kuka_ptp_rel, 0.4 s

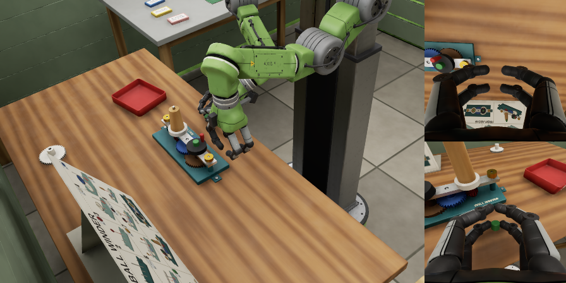R joints -69 -42 39 85 87 104 -26, 360 -78 897, 81 -32 -50, -36 -93 0, 0, tips 18 -9 144, 18 7 144, -18 15 146, -18 -15 146. L joints 1 -23 71 66 64 -153 -26, 457 203 999, 0 0 -100, -1 100 0, 18, tips 18 17 131, 18 -17 130, -18 -17 130, -18 17 130. Torso joints 810. Base. Camera 907 908 1780, -37 -65 -67, -82 57 -10

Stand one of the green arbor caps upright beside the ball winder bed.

R: PTP_REL {A1 -4.04, A2 3.98, A3 -3.53, A4 -6.44, A5 -7.63, A6 3.25, A7 5.83}
L: GRIP(17.5)
